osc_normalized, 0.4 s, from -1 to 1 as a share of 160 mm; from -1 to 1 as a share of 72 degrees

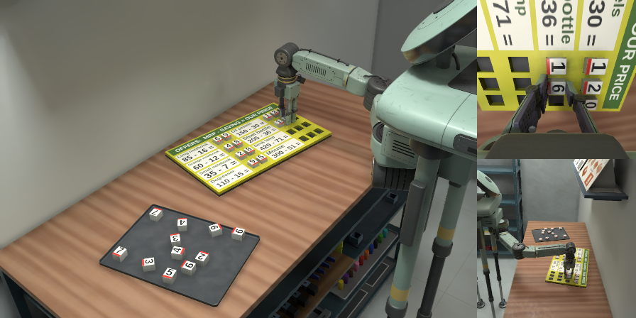R 788 -301 39, 0 0 -100, 99 -17 0, 30. Base. Camera -209 1060 1025, 55 -61 -57, -75 -65 -4

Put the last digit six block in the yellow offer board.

[0.000, 0.000, 0.000, 0.000, 0.000, 0.000, 0.24, 0.000, 0.000, 0.000]
